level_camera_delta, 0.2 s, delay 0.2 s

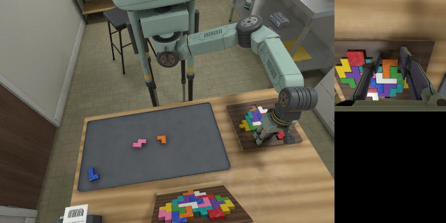R 322 668 299, 0 100 0, -99 0 -12, 40. Base. Camera 704, -8 83 55, 100 10 0

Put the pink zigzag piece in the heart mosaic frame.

R492480501500503500500 B500500500
